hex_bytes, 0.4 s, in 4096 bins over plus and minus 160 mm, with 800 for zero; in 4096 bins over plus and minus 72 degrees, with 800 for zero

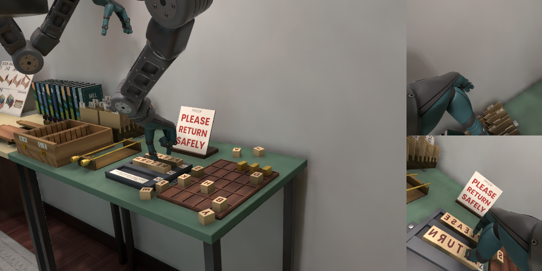R -144 371 996, 2 100 1, 64 -1 77, 23, tips 15 20 124, 15 74 126, 6 43 74, -10 41 65. L -320 24 1380, 0 100 0, -63 0 -78, 96, tips 15 12 123, 21 -106 124, 4 -106 125, -13 -107 122. Camera 1235, -2 31 95, 100 6 0

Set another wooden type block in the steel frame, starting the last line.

3F2917813810806832C15800800800800800800800800800800800800800800800800800800000800800800800800800800800800800800800
